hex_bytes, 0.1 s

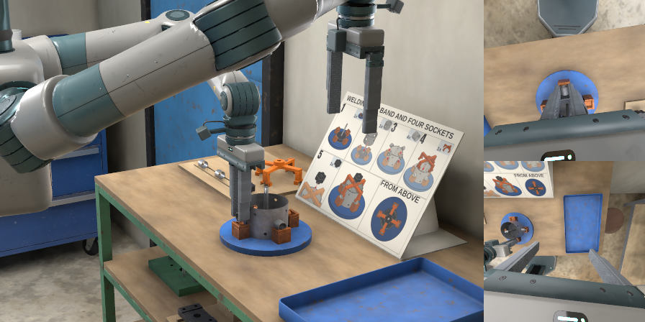R 198 388 1408, 0 100 0, 35 0 -94, 128. L -2 677 1652, 0 100 0, -50 0 87, 20. Camera 751, 0 32 95, 100 0 0

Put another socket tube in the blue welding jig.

8008008008008008000007FB7FC80E800800800FF1
